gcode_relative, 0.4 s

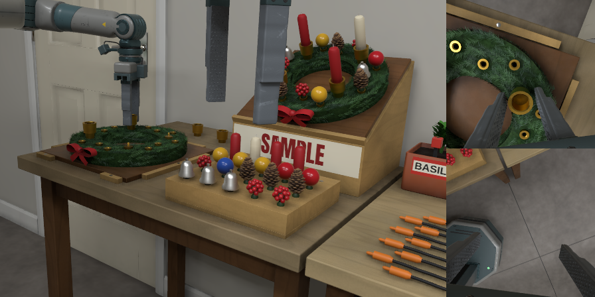R 456 -393 269, 0 0 -100, 0 -100 0, 128. L 500 428 76, 0 0 -100, 54 84 0, 46. Base. Camera 230 -881 358, 38 89 -26, 92 -38 4

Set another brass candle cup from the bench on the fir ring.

T2 G91 G1 X17.1 Y3.6 Z38.0
